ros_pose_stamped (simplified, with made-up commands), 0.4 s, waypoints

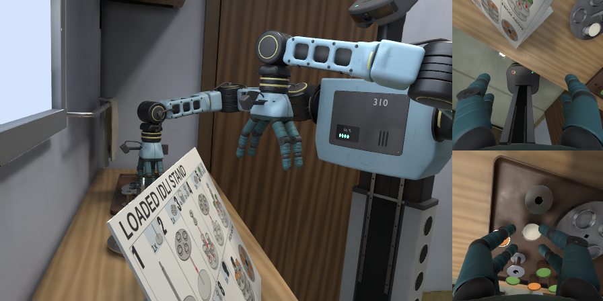R 406 -527 73, 0 1 -100, -25 -97 -1, 34, tips 19 -25 131, 19 24 131, -19 25 131, -19 -25 131. L 407 -58 246, 0 0 -100, 0 -100 0, 112, tips 19 66 131, 19 -66 131, -19 -66 131, -19 66 131. Base. Camera 1002 455 386, -67 -72 -17, -74 67 7
right_pose: {position: {x: 0.4059, y: -0.5268, z: 0.0732}, orientation: {x: -0.992, y: 0.127, z: 0.001, w: 0.004}}
right_gripper: {position: 0.0336}
right_thumb: {thumb_x: 0.0190, thumb_y: -0.0253, thumb_z: 0.1313}
right_index: {index_x: 0.0186, index_y: 0.0245, index_z: 0.1307}
right_middle: {middle_x: -0.0186, middle_y: 0.0249, middle_z: 0.1307}
right_ring: {ring_x: -0.0186, ring_y: -0.0246, ring_z: 0.1310}
left_pose: {position: {x: 0.4074, y: -0.0582, z: 0.2459}, orientation: {x: -1.000, y: 0.000, z: 0.001, w: 0.001}}
left_gripper: {position: 0.1117}
left_thumb: {thumb_x: 0.0186, thumb_y: 0.0661, thumb_z: 0.1310}
left_index: {index_x: 0.0186, index_y: -0.0661, index_z: 0.1311}
left_middle: {middle_x: -0.0186, middle_y: -0.0661, middle_z: 0.1311}
left_ring: {ring_x: -0.0186, ring_y: 0.0661, ring_z: 0.1310}
base: {forward: 0.0000, left: 0.0000, turn_left: 0.000}

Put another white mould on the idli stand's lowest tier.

right_pose: {position: {x: 0.3960, y: -0.5341, z: 0.0631}, orientation: {x: -0.995, y: 0.096, z: 0.000, w: 0.001}}
right_index: {index_x: 0.0186, index_y: 0.0242, index_z: 0.1304}
right_middle: {middle_x: -0.0186, middle_y: 0.0250, middle_z: 0.1307}
right_ring: {ring_x: -0.0186, ring_y: -0.0247, ring_z: 0.1310}
left_pose: {position: {x: 0.4080, y: -0.0581, z: 0.2459}, orientation: {x: -1.000, y: 0.000, z: 0.001, w: 0.000}}
base: {forward: 0.0000, left: 0.0001, turn_left: 0.000}
